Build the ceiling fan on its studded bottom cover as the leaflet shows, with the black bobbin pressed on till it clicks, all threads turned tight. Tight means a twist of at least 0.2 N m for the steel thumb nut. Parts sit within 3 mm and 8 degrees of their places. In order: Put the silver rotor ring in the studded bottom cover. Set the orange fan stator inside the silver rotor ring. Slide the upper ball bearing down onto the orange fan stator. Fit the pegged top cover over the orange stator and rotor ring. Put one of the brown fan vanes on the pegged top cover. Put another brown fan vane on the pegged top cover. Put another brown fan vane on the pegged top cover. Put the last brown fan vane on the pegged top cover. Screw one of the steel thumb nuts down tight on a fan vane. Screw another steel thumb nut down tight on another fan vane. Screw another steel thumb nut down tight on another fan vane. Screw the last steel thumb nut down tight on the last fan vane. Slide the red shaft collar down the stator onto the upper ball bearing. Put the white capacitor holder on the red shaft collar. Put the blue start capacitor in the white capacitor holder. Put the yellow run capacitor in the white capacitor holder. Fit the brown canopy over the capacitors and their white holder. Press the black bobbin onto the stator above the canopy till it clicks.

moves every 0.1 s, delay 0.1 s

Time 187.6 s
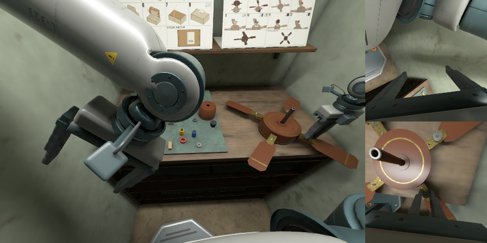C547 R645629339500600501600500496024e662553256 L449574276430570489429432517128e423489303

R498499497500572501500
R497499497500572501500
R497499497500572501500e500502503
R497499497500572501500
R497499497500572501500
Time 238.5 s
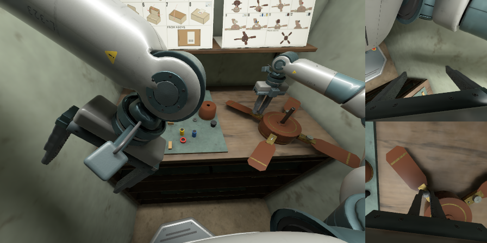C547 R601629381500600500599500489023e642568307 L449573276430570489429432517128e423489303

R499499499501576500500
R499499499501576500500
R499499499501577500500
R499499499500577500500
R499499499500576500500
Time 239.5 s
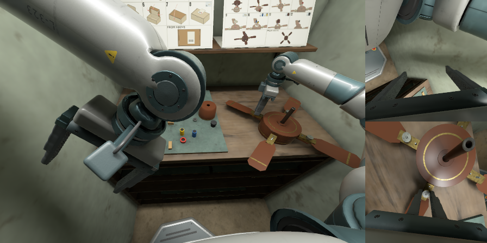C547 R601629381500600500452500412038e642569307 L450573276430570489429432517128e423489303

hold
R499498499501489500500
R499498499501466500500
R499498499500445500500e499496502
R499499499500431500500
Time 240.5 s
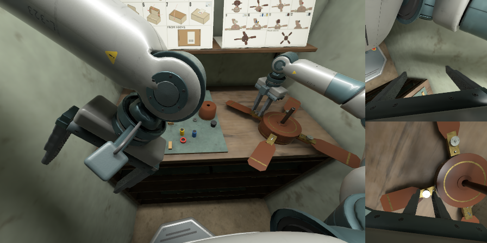C547 R601629381500600500543500410038e642568307 L450573276430570489429432517128e423489303

R499498499501424500500
R499499499500424500500
R499499499500424500500e499496502
R499499499500424500500
R499498499500424500500
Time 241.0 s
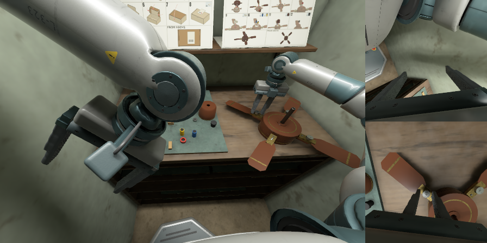C547 R601629381500600500600500491038e642568307 L450573276430570489429432517128e423489303

R499498498500423500500
R499498498500423500500
R499498498500423500500
R500498499500424500500
R500498499500424500500
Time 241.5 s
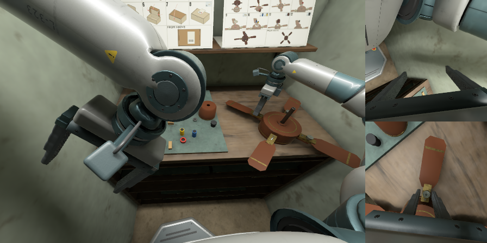C547 R601628381500600500558500581038e642567307 L450573276430570489429432517128e423489303

R500499499500424500500
R499499499500424500500
R499499499500424500500e499496502
R499498499500424500500
R499498499500424500500
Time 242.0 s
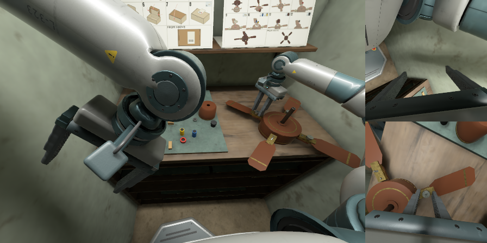C547 R601629381500600500460500592038e642567307 L450573276430570489429432517128e423489303

R499498498500424500500
R499498499500424500500
R499498499500428500500
R499499499500435500500
R499499499500451500500
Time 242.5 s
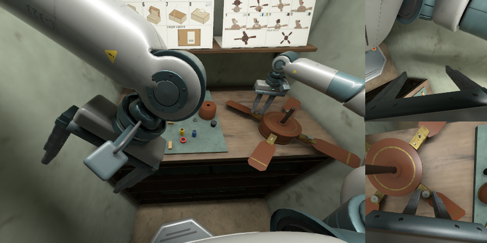C547 R601628381500600500401500513038e643566307 L450573276430570489429432517128e423489303

R499499499500470500500
hold
hold
hold
hold
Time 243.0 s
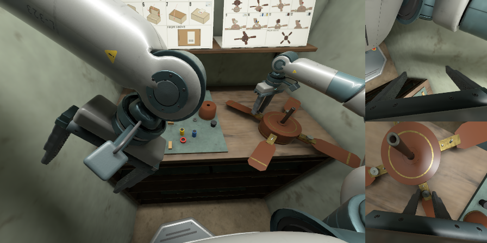C547 R601628381500600500405500470038e643566307 L450573276430570489429432517128e423489303

R500498499500500499462
hold
hold
hold
R499498499501504500500
R499499498501523500500
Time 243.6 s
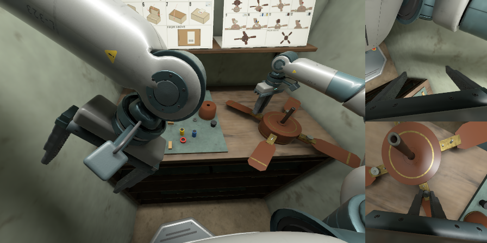C547 R601628381501600500405500470024e642566307 L450573276430570489429432517128e423489303

R499499498501545500500
R499499498500563500500
R499499498500572500500e498499503
R499499498500575500500
R499499498500576500500
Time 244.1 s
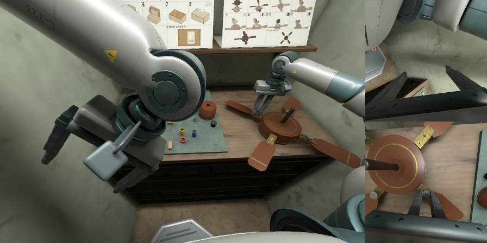C547 R601628381501600500403500525024e642566307 L450573276430570489429432517128e423489303

R499499498500576500500
R499499498500576500500
R498499498500576500500
R498499498500576500500
R498499499500576500500
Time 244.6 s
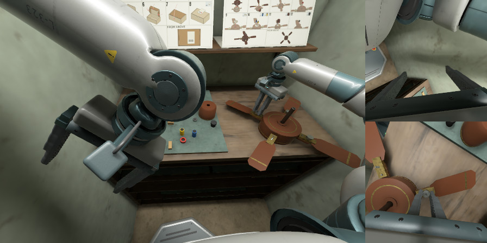C547 R601628381500600500472500596024e642567307 L450573276430570489429432517128e423489303

R498499499500576500500e499500501
R498499499500576500500
R498499499500577500500
R498499499500577500500
R498499499500576500500
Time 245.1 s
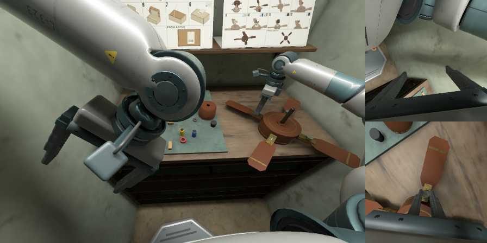C547 R601629381500600500568500573024e642567307 L449573276430570489429432517128e423489303

R498499499500576500500
R498499499500576500500
R499499499500576500500
R499499499500576500500e500500500
R499499499500576500500
